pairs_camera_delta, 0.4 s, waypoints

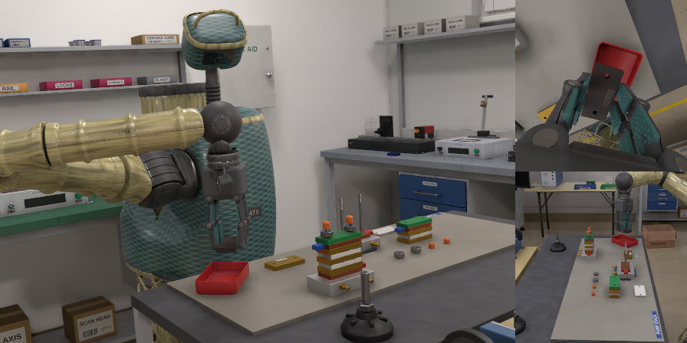R -56 133 1203, 7 98 16, -97 4 23, 40. Camera 410, -6 -99 -15

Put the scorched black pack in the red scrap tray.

position x=-14 y=+32 z=-7 rotation rx=-0.8 ry=-1.9 rz=-0.1 grip=-40
